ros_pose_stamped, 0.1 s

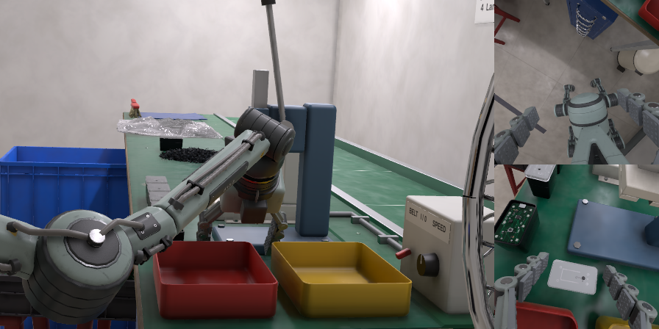R 766 -295 25, 45 46 -77, 71 -71 0, 88. L 481 5 276, 0 0 -100, 0 -100 0, 116. Camera -123 -921 309, 81 56 -15, 57 -82 5
right_pose: {position: {x: 0.7657, y: -0.2955, z: 0.0247}, orientation: {x: -0.869, y: -0.359, z: -0.314, w: 0.132}}
right_gripper: {position: 0.0877}
left_pose: {position: {x: 0.4814, y: 0.0052, z: 0.2761}, orientation: {x: 1.000, y: 0.000, z: 0.001, w: 0.000}}
left_gripper: {position: 0.1160}

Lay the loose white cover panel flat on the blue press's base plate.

right_pose: {position: {x: 0.7659, y: -0.2955, z: 0.0197}, orientation: {x: -0.869, y: -0.360, z: -0.314, w: 0.132}}
left_pose: {position: {x: 0.4814, y: 0.0051, z: 0.2761}, orientation: {x: 1.000, y: 0.000, z: 0.000, w: 0.001}}
